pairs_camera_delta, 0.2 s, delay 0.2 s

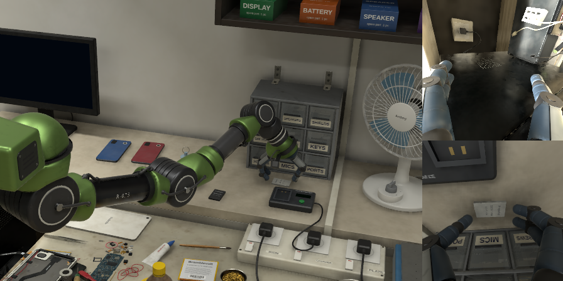R 206 107 1804, 5 75 66, -97 -12 21, 64, tips 0 -41 140, 12 40 141, -12 40 141. L -663 231 1797, 21 16 97, -17 98 -12, 126, tips 0 75 145, 12 -74 147, -12 -74 147. Camera 1674, 3 -91 -42

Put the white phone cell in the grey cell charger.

R: position x=+0 y=+2 z=+1 rotation rx=+0.0 ry=-0.1 rz=+0.0 grip=-8 thumb thumb_x=+0 thumb_y=+5 thumb_z=+2 index index_x=+0 index_y=-3 index_z=+2 middle middle_x=+0 middle_y=-3 middle_z=+2 | L: position x=+0 y=+0 z=+0
